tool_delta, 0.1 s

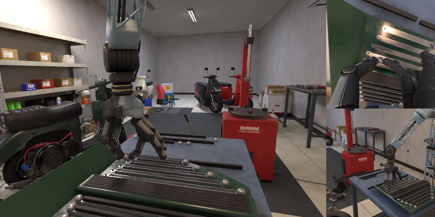R -115 235 552, 0 100 0, 100 0 -1, 13, tips 0 -20 176, 30 110 168, 0 17 178, -30 110 167. Camera 1142, 0 18 98, 100 2 0

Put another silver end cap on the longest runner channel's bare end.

R480460501501500500487t500502499i500501500m500496499r500500500
